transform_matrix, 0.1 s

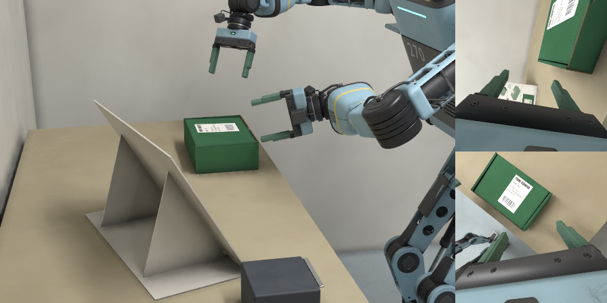R 555 -327 201, 29 33 -90, 76 -65 1, 99. L 529 -8 146, 95 -22 -24, -24 1 -97, 88. Base. Camera 897 1684 671, -16 -93 -33, -99 17 -1
right matrix: 0.579 0.763 0.288 0.555 0.688 -0.646 0.329 -0.327 0.437 0.008 -0.899 0.201; gripper: 0.099
left matrix: -0.219 -0.239 0.946 0.529 -0.975 0.013 -0.222 -0.008 0.041 -0.971 -0.236 0.146; gripper: 0.088
base: 0.000 0.000 0.000

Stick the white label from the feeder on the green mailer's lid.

right matrix: 0.579 0.763 0.289 0.555 0.688 -0.647 0.328 -0.326 0.437 0.009 -0.899 0.201
left matrix: -0.219 -0.239 0.946 0.522 -0.975 0.013 -0.222 0.003 0.041 -0.971 -0.236 0.150
